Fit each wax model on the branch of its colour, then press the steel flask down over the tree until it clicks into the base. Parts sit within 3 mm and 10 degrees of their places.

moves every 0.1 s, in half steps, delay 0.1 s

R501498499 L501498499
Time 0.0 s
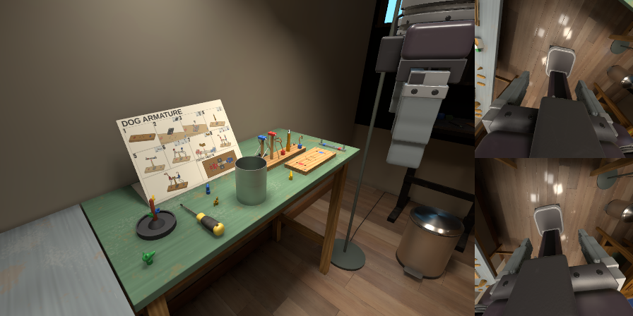C526 R589531372500600499553500585094e635424359 L556530317500600500553500585094e592423285

B504501498
B513504492
B525507484
R491502503 B537510476
B548513469
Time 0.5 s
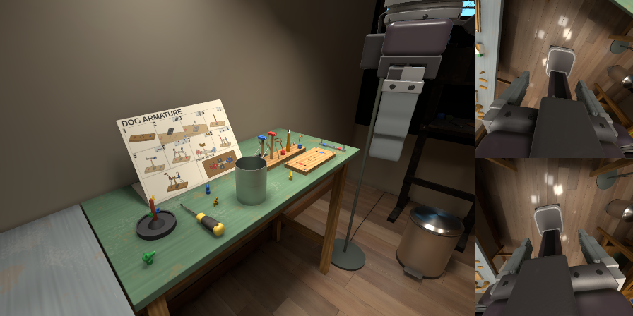C526 R586531376499600500556501583094e631424361 L551529321500600500556500583094e586423287

B556515465
B560515462
B561515461
B559515462
B554514465
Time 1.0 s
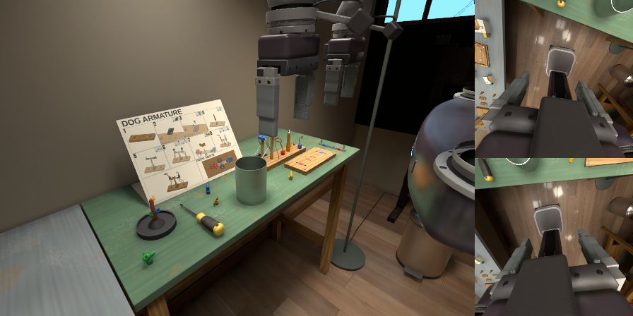C526 R564531394500600499566500575094e609424372 L522530345501600499566500575094e555423305

B547512470
B538510476
B527508483
B514504491
hold
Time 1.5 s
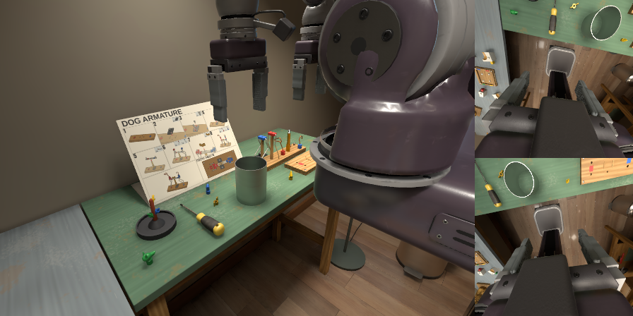C526 R551531408500600499573500568094e594424382 L505530363501600499573500568094e533423321

hold
L507498499
hold
hold
hold
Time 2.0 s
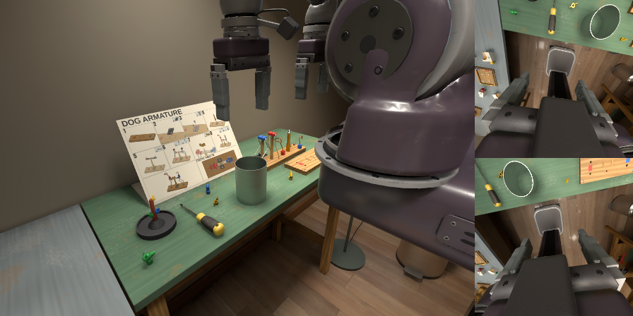C526 R553531408500600499573501568094e593424383 L507530363500600499573500568094e532423323

hold
hold
R507498499 L506498500500500500460
R515498510 L513500516500502500460
R528498526 L521506533499504501460
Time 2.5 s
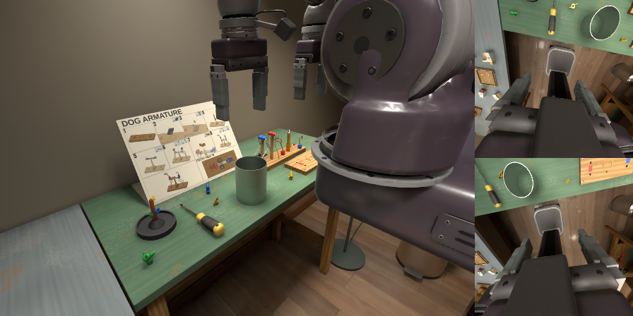C526 R553531408500600499573500568094e593424383 L507530364501600499573500568073e532423323

R546500544 L532520556499506501476
R562500560 L543534573499508501500
R571500570 L549548581500510503500
R577500573 L549558581501510504500
R577498573 L544566577503510503500
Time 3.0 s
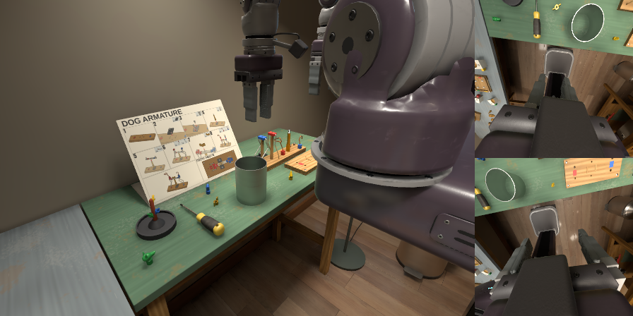C526 R567531423499600499573502568094e598424387 L516539381498600497578503563034e532427337

R577498570 L543570573504510501500
R574500567503500497500 L542572571507512501500
R567500563 L542572571508512503500
R552498547 L540574573513510504500
R535498530 L539574571514510506500
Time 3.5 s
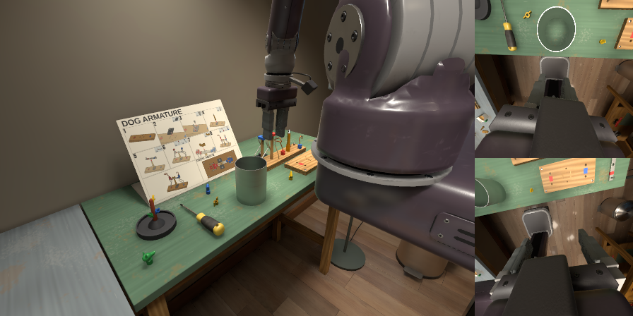C526 R586531441499600499573502568094e602425395 L528559401494600501583504555034e535442360

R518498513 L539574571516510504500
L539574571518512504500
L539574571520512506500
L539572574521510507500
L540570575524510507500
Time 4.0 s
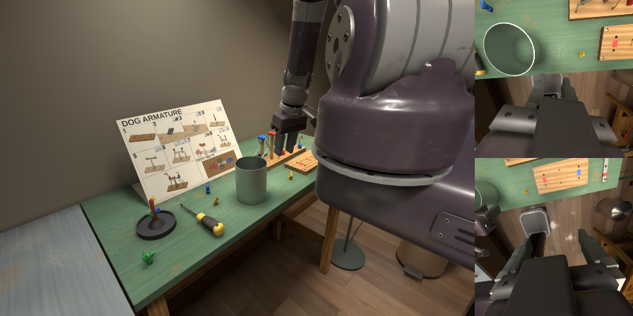C526 R589531444500600500573500568094e604426397 L538579421490598515588502547034e543461375

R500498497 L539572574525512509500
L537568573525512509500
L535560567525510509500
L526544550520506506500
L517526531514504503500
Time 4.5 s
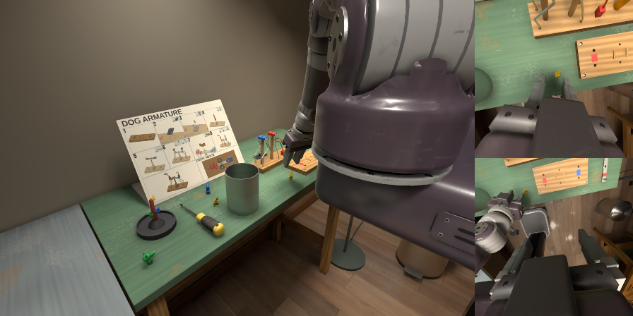C526 R589531444500600500573500568094e604425397 L548598440484592535592501539034e552485380

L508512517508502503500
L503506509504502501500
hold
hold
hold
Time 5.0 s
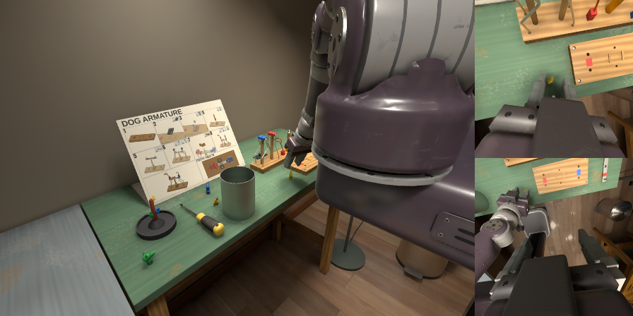C526 R589531444500600500573500568094e603426397 L550601443484590540593500537034e554493379

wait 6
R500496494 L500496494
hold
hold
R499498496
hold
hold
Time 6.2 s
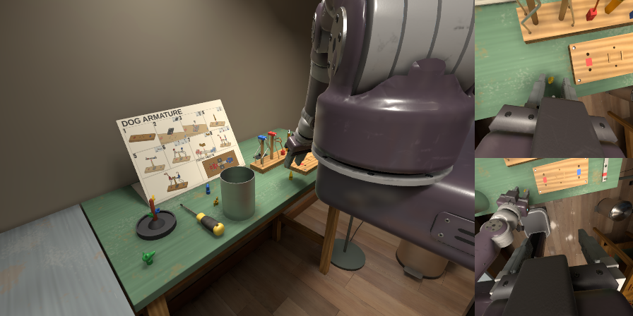C526 R589531444500600500573500568094e604425396 L550601443484590540593500537034e553492379

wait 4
L497512497
L496526499
L496536499
L497540497
L497538497
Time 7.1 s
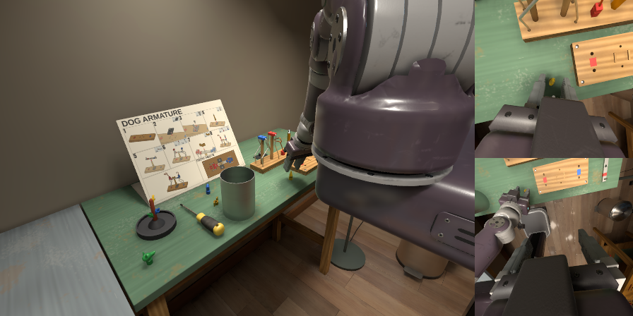C526 R589531444500600500573500568094e604425396 L549606443484590540593500537034e553497380

L500530497503500500500
L500520497
L500512497
hold
hold
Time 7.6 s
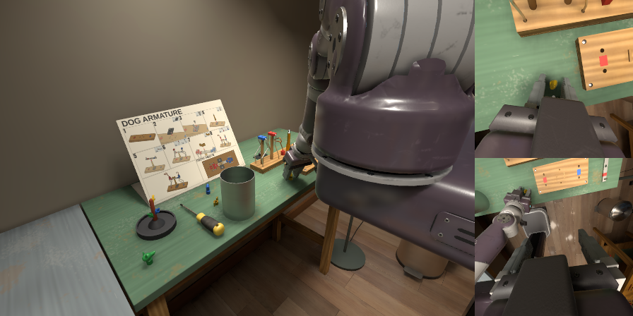C526 R589531444500600500573500568094e604425396 L549614443484590540593500538034e553505379

hold
L500498497500500500466
hold
hold
hold
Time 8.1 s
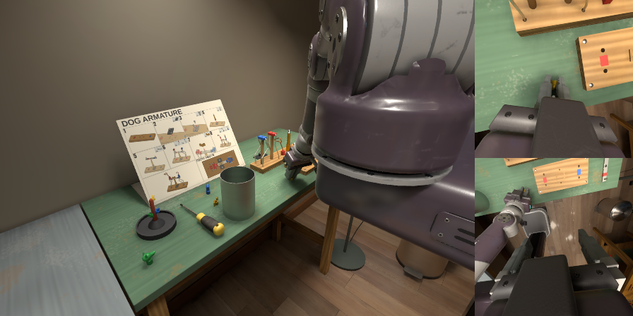C526 R589531444500600500573500568094e604425396 L549614443484590540593500537013e553505379

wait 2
L499478496499500501500
L494456491497500500500
L478436483492498500500
L454424473487498501500
L435420465484498501500
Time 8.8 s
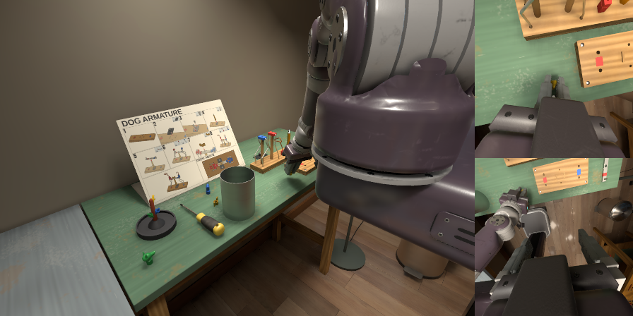C526 R589531444500600500573500568094e604425396 L547606442483591538593501538013e552497380

L426426458483498503500
L418430454483498503500
L416432454483498503500
L416434454483498503500
L416436454483496503500
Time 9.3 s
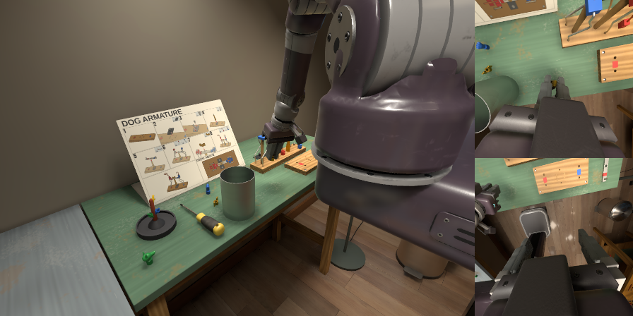C526 R589531444500600500573500568094e604425396 L528587432482595525592508538013e540473379

L413440451483496503500
L410448451483498503500
L403458449483498503500
L400468447484498504500
L399480445484498504500
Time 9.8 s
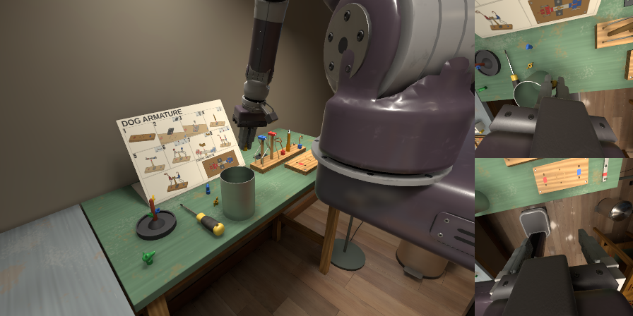C526 R589531444500600500573500568094e604425396 L504572420480597510591515538013e526461373

L397492446483498503500
L397506446483498503500
L397518446484498504500
L400528447484498504500
L402536448484498504500
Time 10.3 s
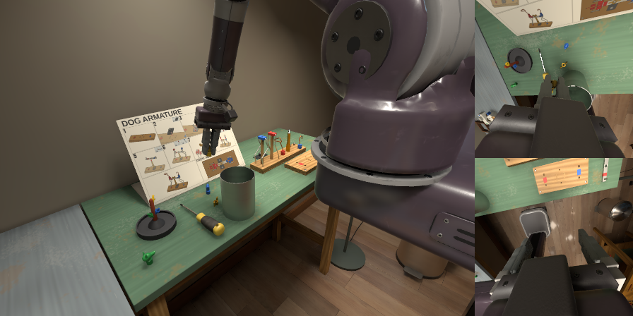C526 R589531444500600500573500568094e604425396 L477572407478597496590522537013e511462369

L404542448484498504500
L407544451484498504500
L410542451486498505500
L417540455487498504500
L438530465490498504500
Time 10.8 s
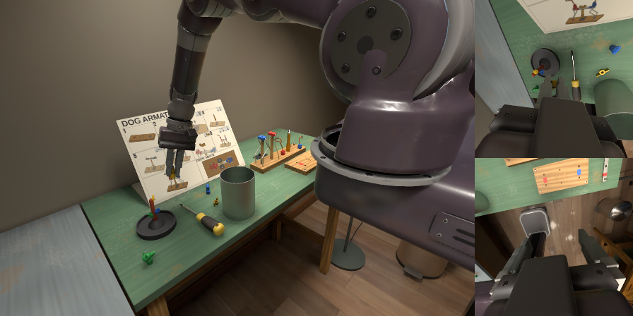C526 R589531444500600500573500568094e604425396 L452583394476595481589529535013e496477368

L461518477494500503500
L479508487497500503500
L490502493499500501500
hold
hold
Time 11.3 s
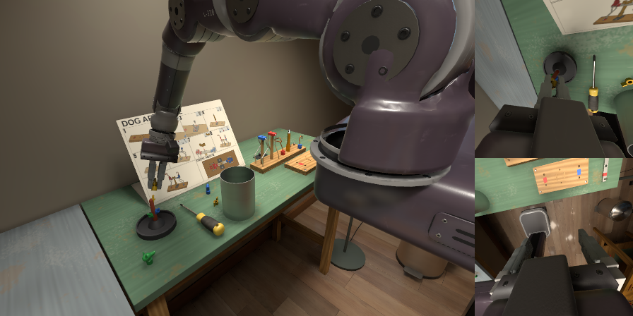C526 R589531444500600500573500568094e604425396 L442588389475594476588532534013e490485366

hold
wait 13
L503502494
L504506490
L502506490499500499500
L499506493
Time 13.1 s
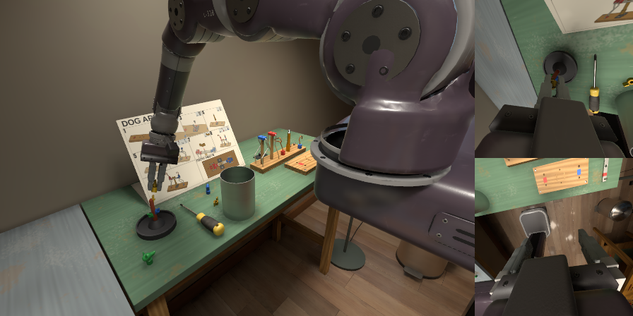C526 R589531444500600500573500568094e604425396 L442589388475594476588532534013e490486366

L497508497
L497508497
L500508494
L500506492
L502508490
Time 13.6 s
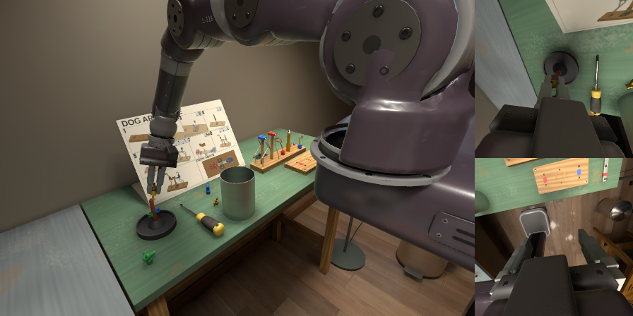C526 R589531444500600500573500568094e604425396 L442591388476594475589532534013e489488366

L502508490
L501504493
L501500496
hold
hold
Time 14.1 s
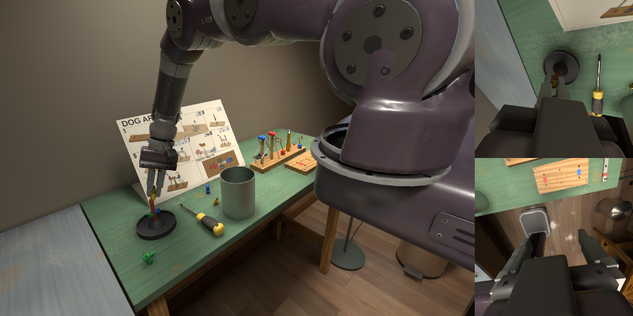C526 R589531444500600500573500568094e604425396 L442593386476594476589532534013e489488365

L501500496500500500513
hold
hold
hold
L501496501
L501484510
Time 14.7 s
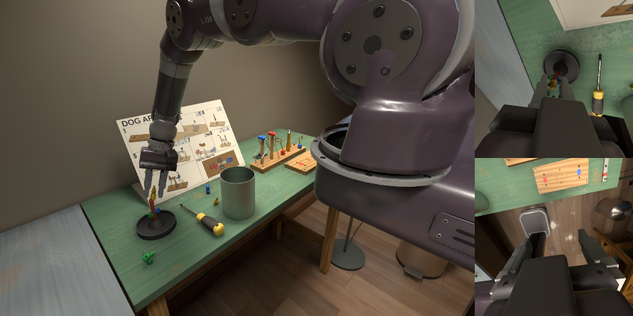C526 R589531444500600500573500568094e604425396 L442593386476594476589532534026e489488365

L503472520
L508464531506504497500
L515466541511510492500
L528480548516516487500
L539500549520522486500
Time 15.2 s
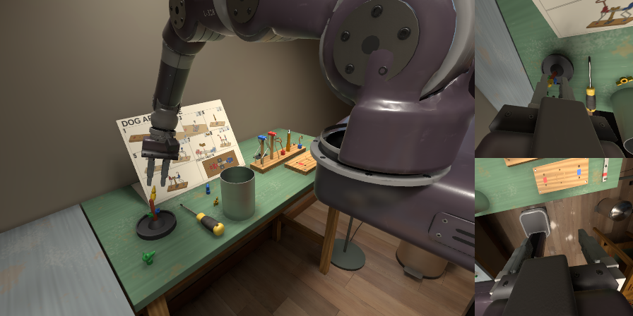C526 R589531444500600500573500568094e604425396 L443586393477595480591528532026e491484366

L545514546524524485500
L546518544526524486500
L548522543526524486500
L548524543526524486500
L548526543526524489500
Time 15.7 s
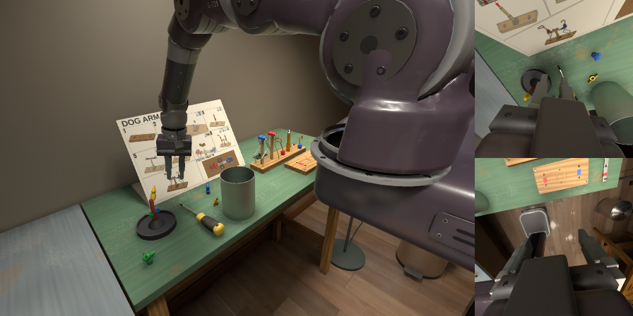C526 R589531444500600500573500568094e604425396 L455590406488599504598511516026e493482367

L548528540527524490500
L548526540528524492500
Re500500500 L546524539528524492500e499520504
L543522536527522493500
L539522534526520495500
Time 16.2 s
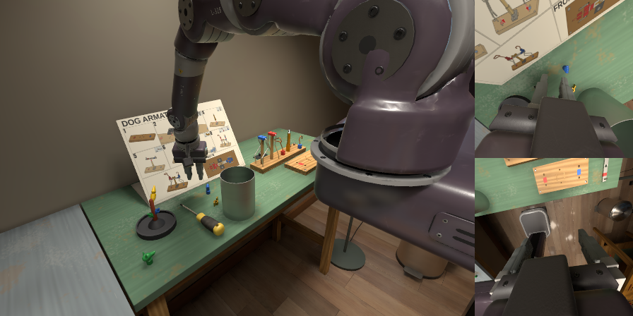C526 R589531444500600500573500568094e604425396 L468597418501596528600501495026e494486368

L529514524520514497500
L520506514513508499500
L510502507508504500500
L506502503504504499500
hold
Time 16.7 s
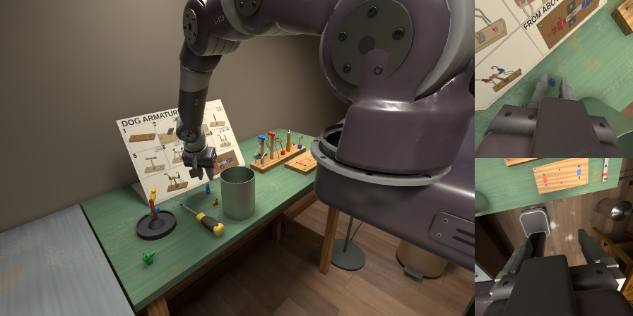C526 R589531444500600500573500568094e604425396 L474601424507591542599500484026e495491368

hold
hold
hold
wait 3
L501512496501498501500
L501526496501496501500
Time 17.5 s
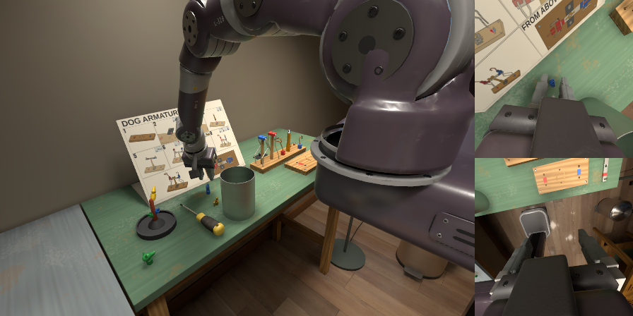C526 R589531444500600500573500568094e604425396 L474601424508590542598500483026e495492368

L501538496
L500540497500498500500
L501536496
L500528497
L500520497
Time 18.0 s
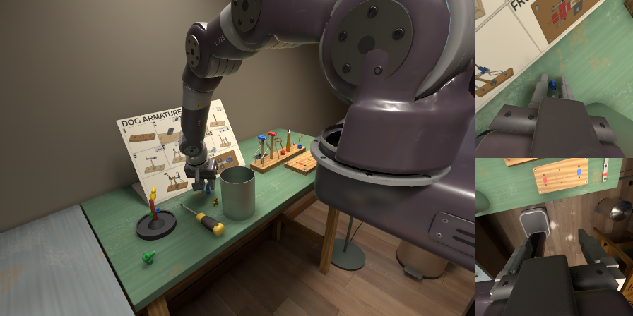C526 R589531444500600500573500568094e604425396 L475611424507590542599500485026e495500368

L501510499
L503504497
hold
hold
hold
L500498497500500500474
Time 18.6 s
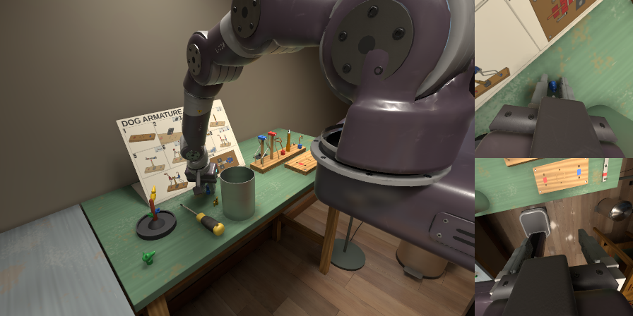C526 R589531444500600500573500568094e604425396 L475614423507590543599500485026e495504368

hold
hold
hold
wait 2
L500486497500502503500
L500474497500508506500
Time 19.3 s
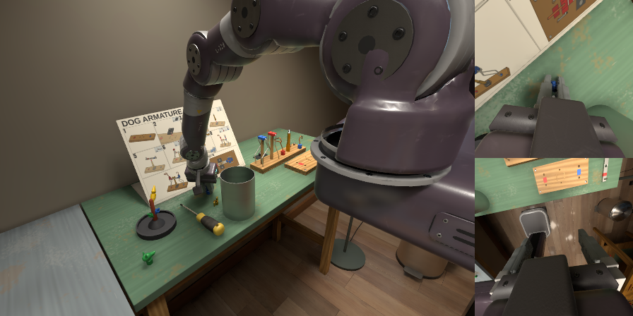C526 R589531444500600500573500568094e604425396 L475614423507590542599500484013e495504368

L499466493496516510500
L497462489493524515500
L493460482491528520500
L490464476490530518500
L486468469490532518500
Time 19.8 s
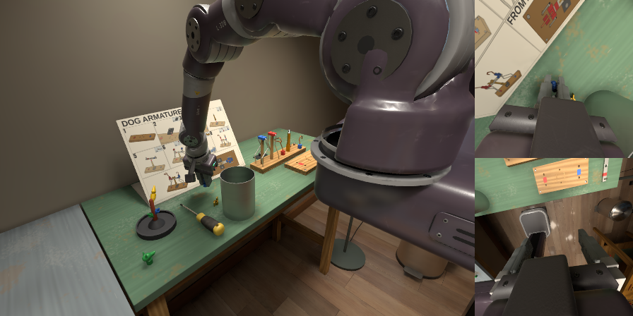C526 R589531444500600500573500568094e604425396 L473604421502593537593512466013e496494368

L482474464490532518500
L481480460488532517500
L481484460488532517500
L479486459488532517500
L479490456488532517500
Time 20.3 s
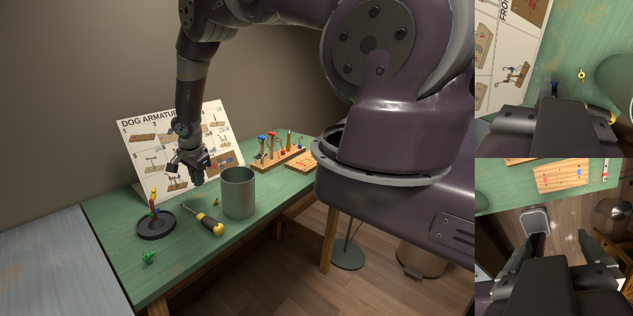C526 R589531444500600500573500568094e604425396 L468598412497596529576521438013e494485366

L479492456487532515500
L479494456487532515500
L478496457487530515500
L478496457486532514500
L478498457486532514500
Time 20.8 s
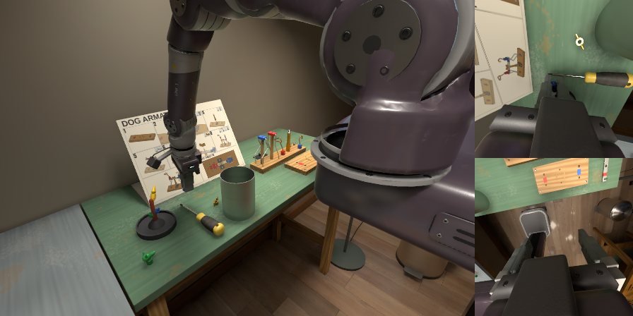C526 R589531444500600500573500568094e604425396 L462597401490598519550522416013e492481364

L478498457486532511500
L478498457486532511500
L478498457484532513500
L478498457484532513500
L478498457484532510500
